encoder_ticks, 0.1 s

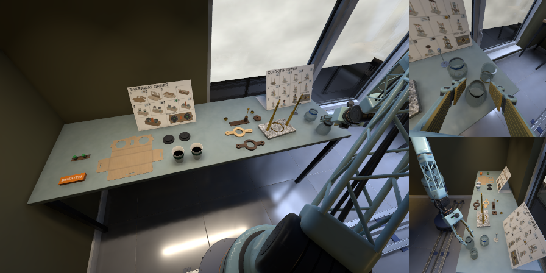R joints 58 56 101 -42 -23 -157, 626 -804 107, 55 -39 -74, -59 -81 0, 74. Torso joints 220. Base. Camera 56 191 847, 64 -16 -75, -24 -97 0
2713,2685,3201,1572,1789,258,74,220,0,0,2048

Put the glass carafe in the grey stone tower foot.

2712,2685,3203,1589,1787,239,34,220,0,0,2048
